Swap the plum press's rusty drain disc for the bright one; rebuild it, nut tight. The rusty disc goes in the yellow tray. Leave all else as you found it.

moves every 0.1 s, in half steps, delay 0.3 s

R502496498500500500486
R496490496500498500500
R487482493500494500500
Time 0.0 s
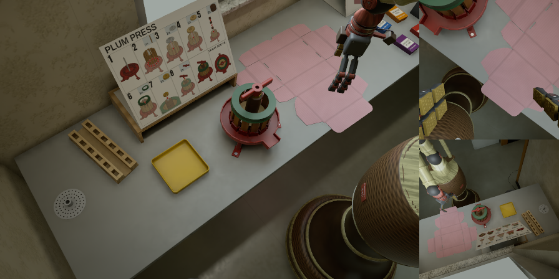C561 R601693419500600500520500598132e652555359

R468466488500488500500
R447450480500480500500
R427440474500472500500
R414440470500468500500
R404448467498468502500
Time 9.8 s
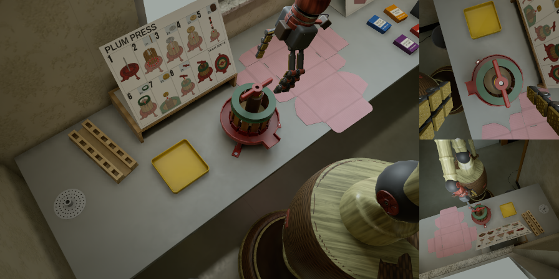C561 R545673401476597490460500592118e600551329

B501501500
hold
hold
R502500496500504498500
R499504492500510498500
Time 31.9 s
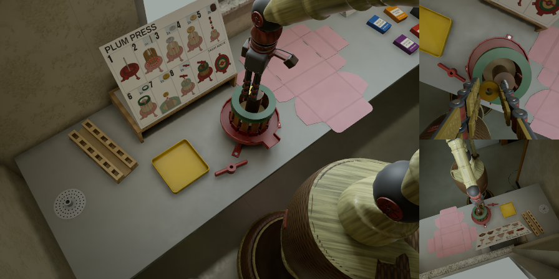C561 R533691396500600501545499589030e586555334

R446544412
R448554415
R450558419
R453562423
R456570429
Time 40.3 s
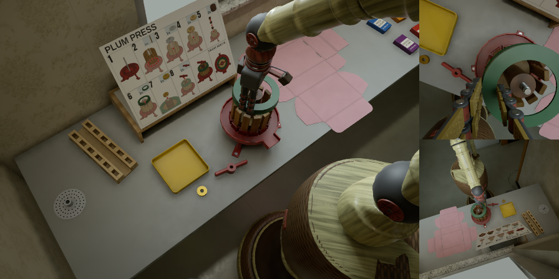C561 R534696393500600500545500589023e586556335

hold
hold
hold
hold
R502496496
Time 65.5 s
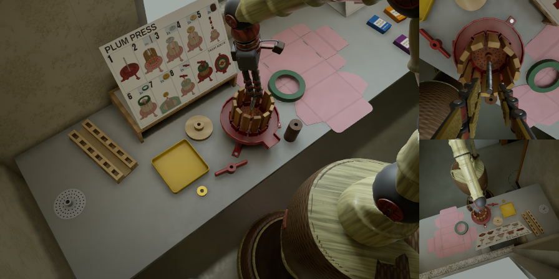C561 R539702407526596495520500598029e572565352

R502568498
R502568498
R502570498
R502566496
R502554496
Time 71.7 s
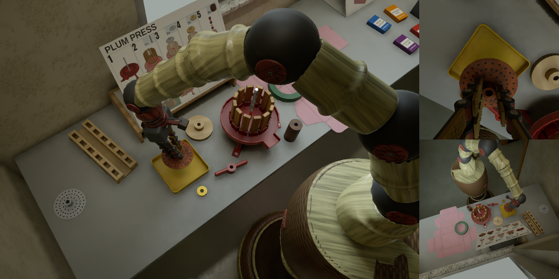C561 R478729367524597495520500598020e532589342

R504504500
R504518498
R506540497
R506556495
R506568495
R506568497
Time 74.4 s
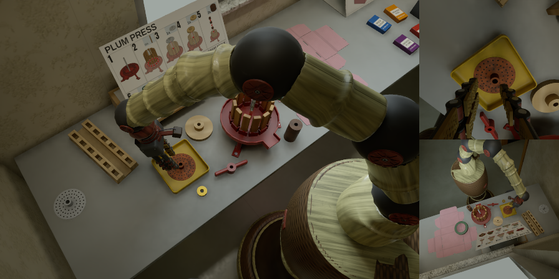C561 R472734361525597504486499599036e526593336

R425480462500432502500
R425480460500432502500
R425482462498434500500
R425486464498434500500
R424492468498432502500
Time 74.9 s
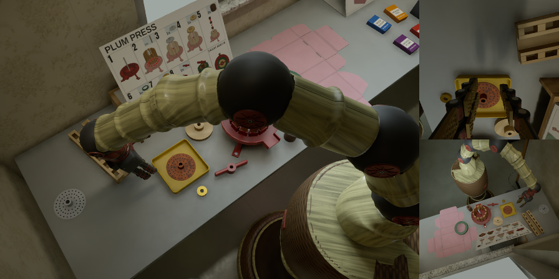C561 R451727350517597519427500568036e521594323

R422494469500432502500
R422498471500432502500
R418500473498432502500
R419506477498432502500
R419510479498432502500
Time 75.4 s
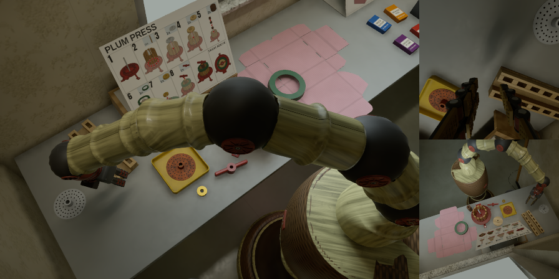C561 R431725341505597525401501514036e515600316

R419514481498432502500
R420518485498432502500
R422522489498434504500
R429524492498438504500
R437522495498444502500
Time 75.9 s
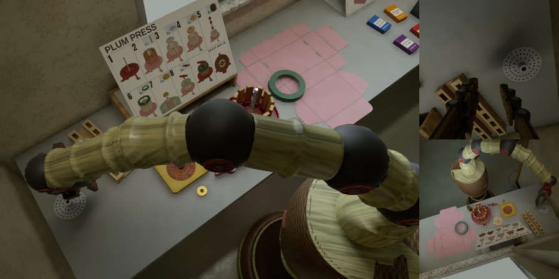C561 R411728335491597523408501460036e509608315

R456516499498458502500
R474510501498474502500
R490502501498488504500
hold
hold
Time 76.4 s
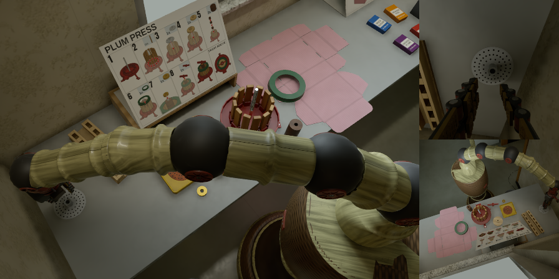C561 R393734332481597515440501420036e503622316

hold
hold
hold
R502496504
R504494504
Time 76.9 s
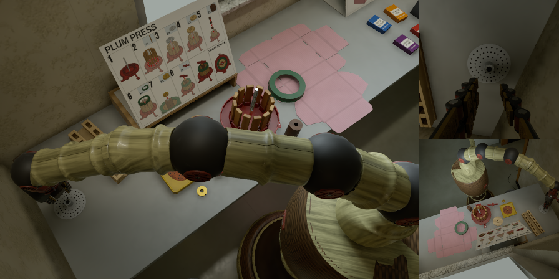C561 R391735332479597514445500417036e502623317

R504494504
hold
hold
hold
R504508500
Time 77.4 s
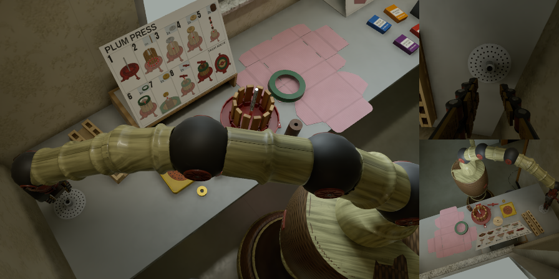C561 R391734333479597514445500417036e502623317

R506522497
R507548495500500498500
R507564493502500498475
R507568495
R504552498500500502500
R504534500
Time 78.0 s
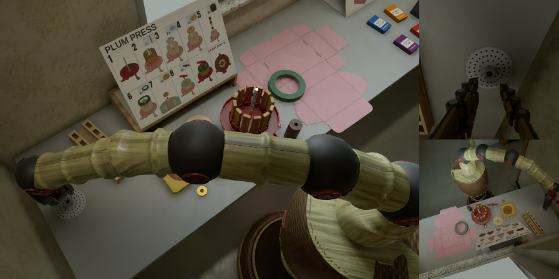C561 R392742332480597514445500417036e501626317

R506524501
R502510502
hold
hold
hold
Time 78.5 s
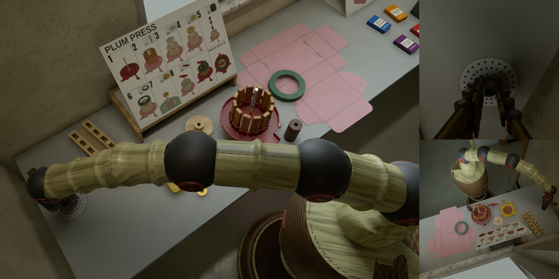C561 R392753331479597514444500417020e499635316

hold
R504502500
R504496502
R504484502
R504462502
R504440500
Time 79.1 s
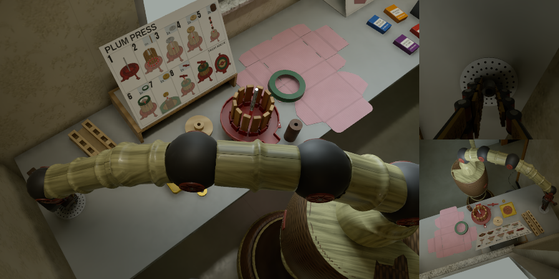C561 R392753331479597514445500417019e499635316

R504428500
R504432502
R502446502
R502466502
R504484502
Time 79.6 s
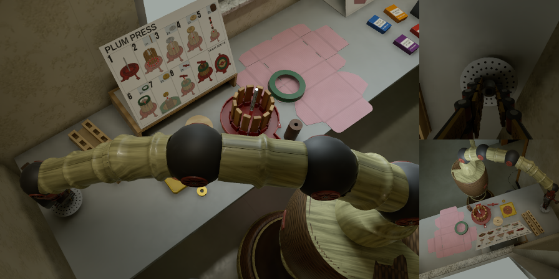C561 R392740331479597514445500417019e502626316

hold
hold
hold
hold
hold
hold
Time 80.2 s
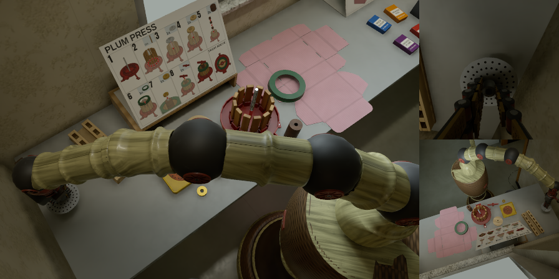C561 R392736331479597514444500417019e502624316

R504494500
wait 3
R513490505500506500500
R527480509500516500500
R550466516500532500500
R573456522500546500500
R586446526500556500500
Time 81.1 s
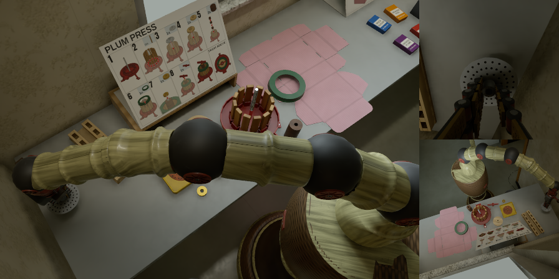C561 R393736331480597514443500418019e503623316

R594444530500560498500
R596446533500562496500
R597448537502564496500
R595448539502564498500
R595448539500564498500
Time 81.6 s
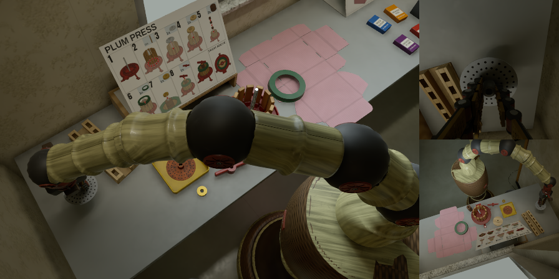C561 R411726336486597521415499447019e512605316

R597452541500564498500
R598452545500566498500
R598454547500566496500
R596454547500564498500
R594456548502564498500
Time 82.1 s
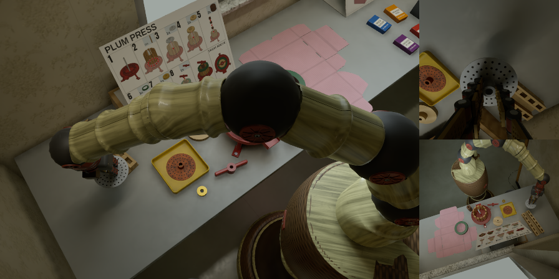C561 R435714346499597525400499500019e524589319

R596456547502564498500
R596458547500564498500
R594460552500564498500
R593462556500564496500
R591464558500564498500
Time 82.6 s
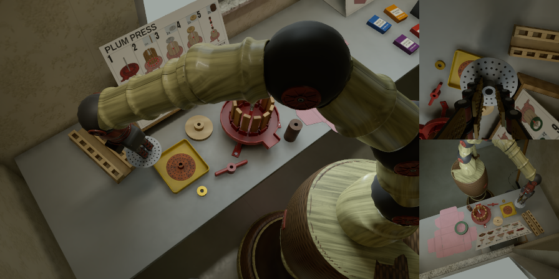C561 R462702359514597520419499559019e539575326

R590466562500564498500
R590468564500564498500
R588470566500564498500
R588474564500562498500
R590476562500558498500
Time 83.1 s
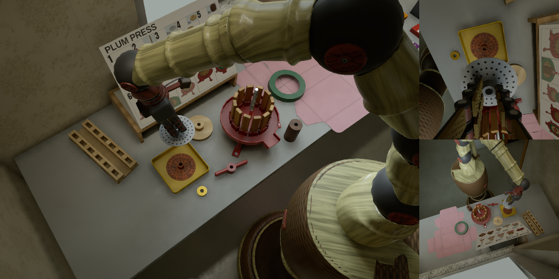C561 R483694371522597510459500591019e550569333

R591480560502550498500
R596486551502536498500
R599492541500522498500
R594496531
R581500523
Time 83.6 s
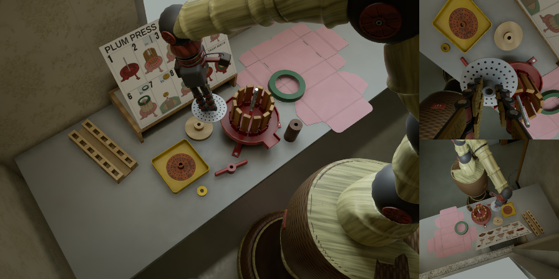C561 R506689388524597497511501599019e562565341

R554508512
R529512505
R510508501
R504500500502500500500
R502496498
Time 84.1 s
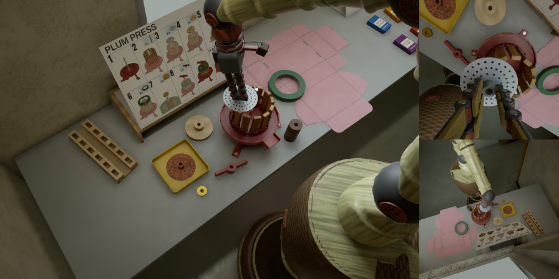C561 R528690397524597494521501598019e573561343

hold
hold
hold
R500498496
hold
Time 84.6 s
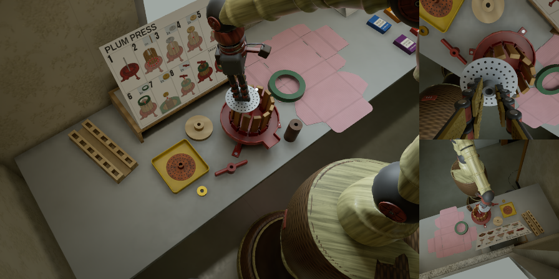C561 R528691397524597495521500598019e573561343

hold
R502496496
hold
hold
R511496505
R520496514
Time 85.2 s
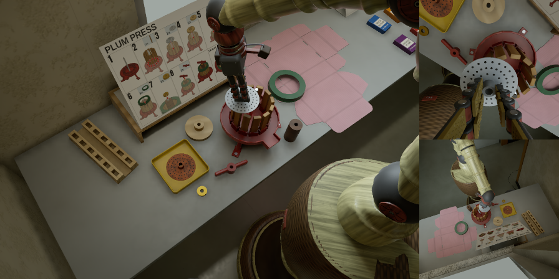C561 R528691396524597495521500598019e573561343

R533496524
R540494532
R544494535
R540494532
R527498521
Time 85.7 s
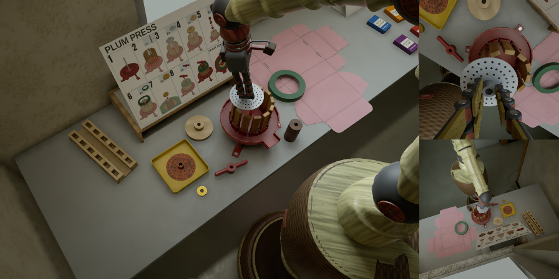C561 R534691401524597494521500598019e575561344

R515504510
R506508501
R502510498
R502510498
R502510498
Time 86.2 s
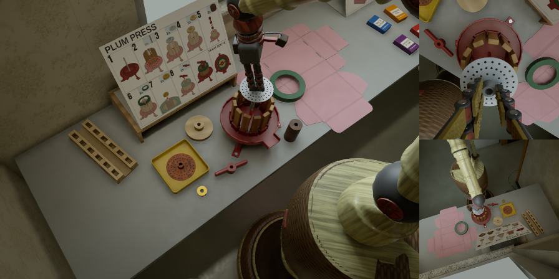C561 R540692407524597495521500598019e577562347

R502504498
hold
hold
hold
hold
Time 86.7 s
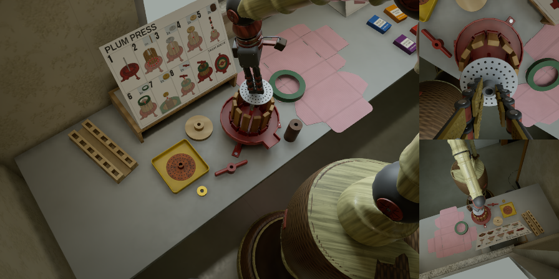C561 R540695407525597495521500598019e576563348

R502508498
R502522498
R502544496
R502558498
R502570496
R502570498
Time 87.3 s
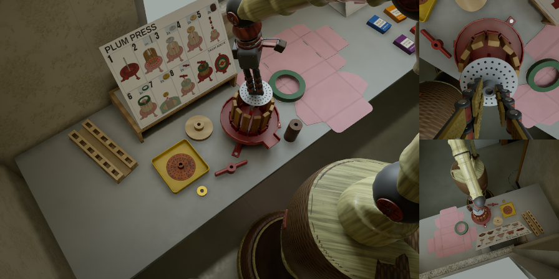C561 R540697407525597495521500598019e575564349

R502570496
R502570498
R502570498
R502568496
R502558496
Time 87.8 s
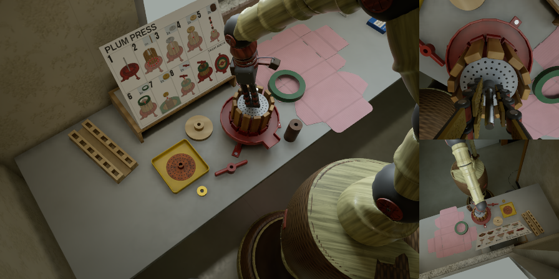C561 R540715407525597494521500598019e568571357

R504546496
R502532496
R502520498
R502508498
hold
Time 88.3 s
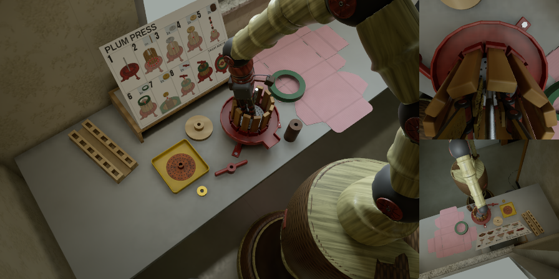C561 R540734407525597495521500598019e562581365

hold
R502498498500500500510
R502498498500500500509
hold
hold
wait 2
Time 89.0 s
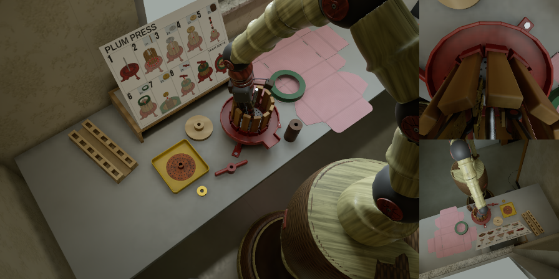C561 R540736407525597495521500598019e561583365

Re485490512
Re485490512
R502496498
hold
R502488498
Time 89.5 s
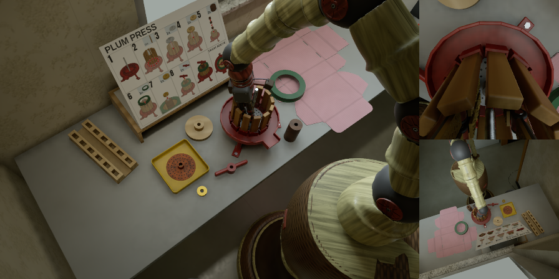C561 R540736407525597495521500598030e560582366

R502478498
R500454498
R502428498
R500404498
R502392498
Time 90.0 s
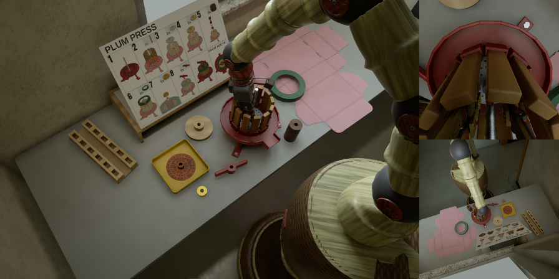C561 R540733407525597495521500598029e562579364

R502388498
R502386500
R500390498
R498392498
R486412498500504500525
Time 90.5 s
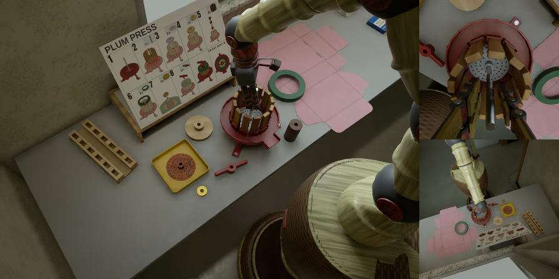C561 R540711407524597495521500598029e570568355

R464442498500510502500
R435474495500516504500
R409496496501524506500
R399514493503528508500
R397528494505532511500
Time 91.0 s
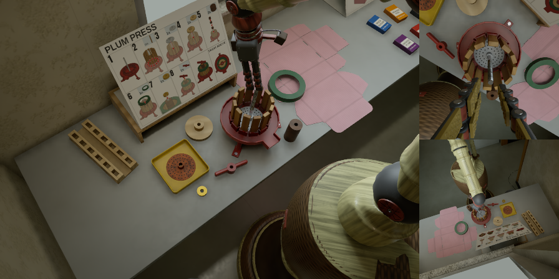C561 R537688407523597495524499597029e577560346

R407546493505532511500
R421566493505532511500
R437584495505532511500
R449596498507530511500
R461602496507530511500
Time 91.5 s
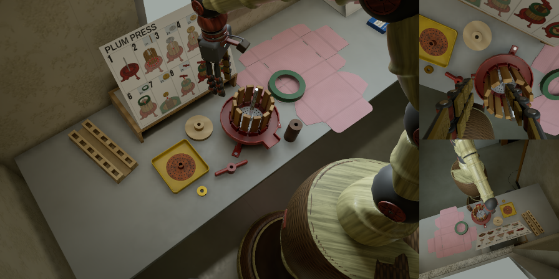C561 R509695406514599493549499587054e562569352

R471604497509530511500
R481602496509530511500
R485596496509526509500
R492580497507522507500
R496554498505514506500
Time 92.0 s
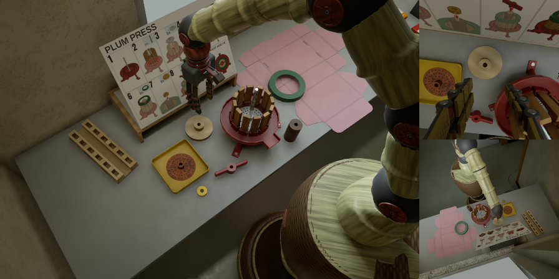C561 R498718406506600495569499572054e553578358

R500528498502508504500
hold
hold
R500496498502500502500
hold
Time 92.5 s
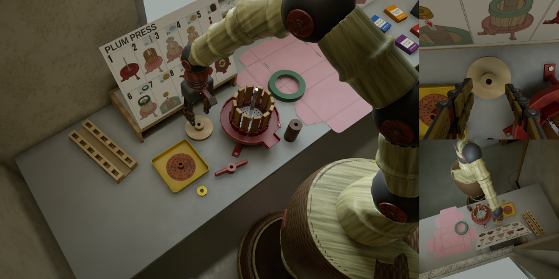C561 R495736405501600499580500559054e547587362

hold
R504506498
R504518498
R504536498
R502548498500500500470
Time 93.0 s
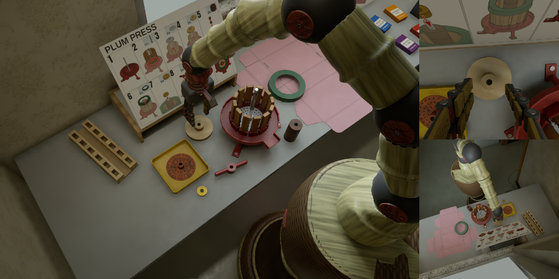C561 R495736405500600500580500559054e547587361

R502550498
R502542498
R502528498
R502518496
R502508496
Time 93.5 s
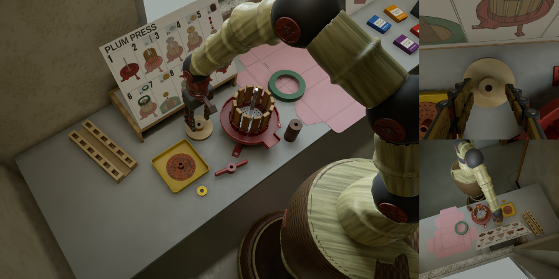C561 R495748405501600500580500559054e543595365

hold
hold
hold
hold
R502496500
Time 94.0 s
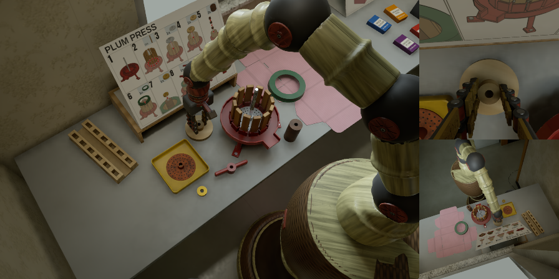C561 R495752405500600500580500559033e542597366

R502488500
R502476498
R500458498
R500444498
R502434498
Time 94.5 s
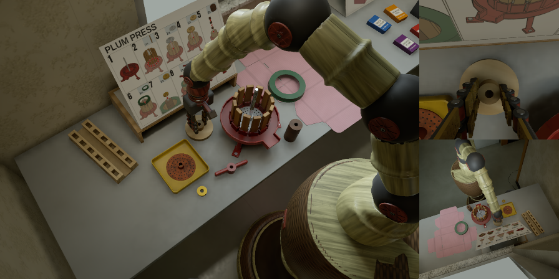C561 R495751405500600500580500559032e543596365

R502434498
R502448498
R500466500
R502484498
hold
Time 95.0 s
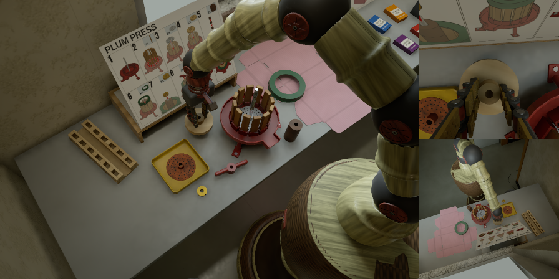C561 R496738405500600500580500559032e547588362

hold
hold
R504482498500496502500
R504466498500492502500
R506438497500486500500
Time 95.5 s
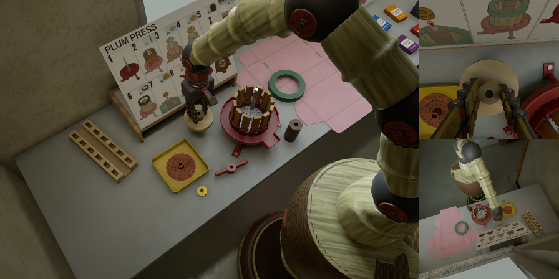C561 R495734405500600500580500559032e548586361

R508416497500478498500
R508394499500474500500
R512388499500470500500
R518386500500470500500
R526386501500470498500
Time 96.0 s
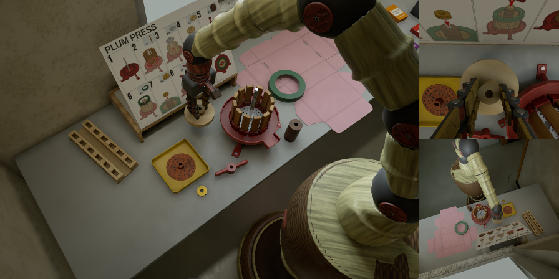C561 R496721405500600500572500569032e555576355

R538392498498472498500
R552402494498474498500
R575428485500480500500
R594456477500486500500
R598482475
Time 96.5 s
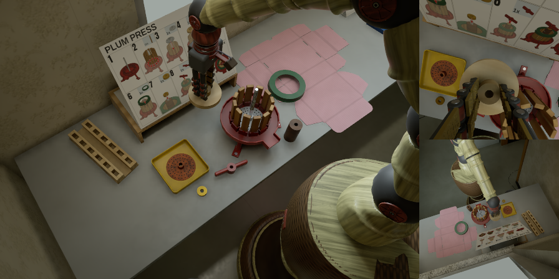C561 R503693405499600500552500585032e569563346

R586496478
R556508483
R529512491
R511510495
hold
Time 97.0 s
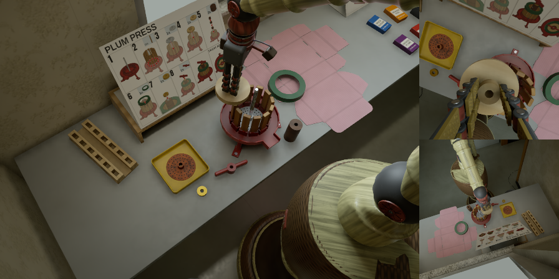C561 R525686400499600500545501589032e583557337

hold
hold
hold
R510496503
R521496510
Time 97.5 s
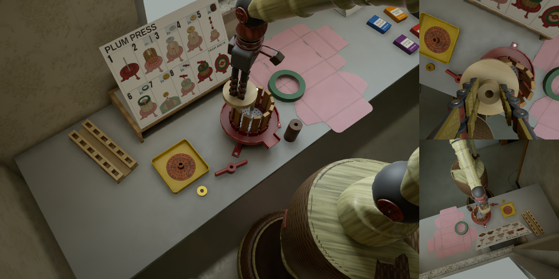C561 R527689400500600500545500589032e583557337

R538496518
R549496523
R551498522502500498500
R547498521
R532502512
